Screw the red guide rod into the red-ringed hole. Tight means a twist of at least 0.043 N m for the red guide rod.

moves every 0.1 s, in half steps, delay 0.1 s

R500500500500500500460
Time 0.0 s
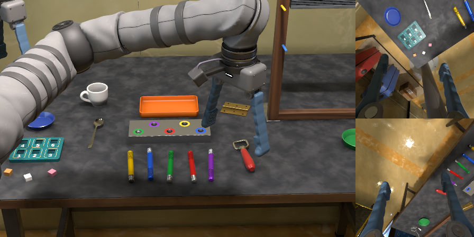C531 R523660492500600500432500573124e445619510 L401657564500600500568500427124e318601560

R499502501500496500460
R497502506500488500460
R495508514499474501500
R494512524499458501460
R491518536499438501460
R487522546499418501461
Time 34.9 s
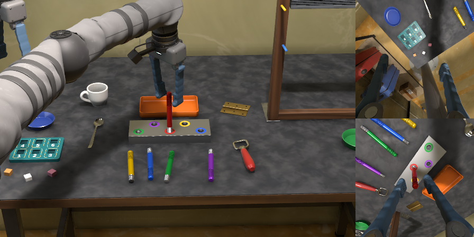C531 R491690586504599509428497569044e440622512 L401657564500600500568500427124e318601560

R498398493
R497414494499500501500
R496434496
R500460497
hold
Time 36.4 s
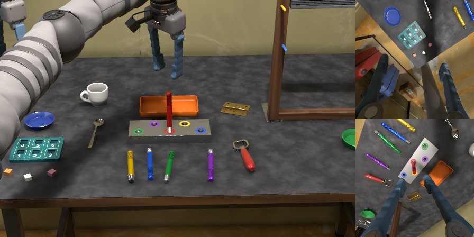C531 R490672585504600509428497569044e439614512 L401657564500600500568500427124e318601560

done
